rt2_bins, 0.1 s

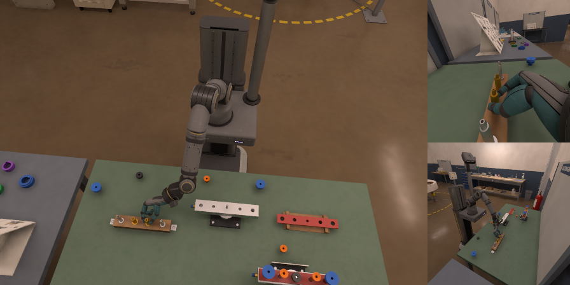R 596 -211 50, 75 -18 -63, -24 -97 0, 3, tips 13 29 104, 13 52 105, 5 37 59. Base. Camera 900 58 1109, -54 -5 -84, -11 99 1

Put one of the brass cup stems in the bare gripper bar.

0 128 128 128 128 128 128 255 127 127 129 128 128 128 128 128 128 128 128 128
